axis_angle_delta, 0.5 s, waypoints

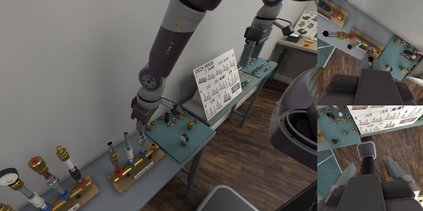R 327 -124 383, 0 0 -100, 0 -100 0, 94. L 446 352 242, 21 8 -98, 34 -94 0, 14. Base. Camera 124 585 677, 54 -53 -65, -69 -72 1

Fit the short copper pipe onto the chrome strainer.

right position: 0.0 -0.1 0.0; rotation: 0.38 -0.83 0.41 0.1
left position: -0.1 -0.1 -1.0; rotation: 0.13 -0.71 -0.69 0.8; gripper: 0.0
base: 0.0 0.0 0.0
